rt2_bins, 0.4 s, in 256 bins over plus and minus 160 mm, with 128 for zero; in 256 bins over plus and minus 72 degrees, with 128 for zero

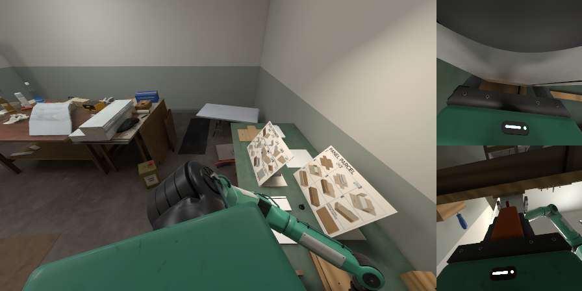R 487 -214 46, 30 95 -5, -95 30 -2, 42. L 522 -67 46, -20 -62 -76, -95 31 0, 98. Base. Head 72 37. Camera 80 81 808, 24 76 -61, 95 -30 0

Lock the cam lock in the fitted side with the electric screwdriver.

0 116 92 130 128 128 128 180 128 128 128 128 128 128 5 128 128 128 128 128
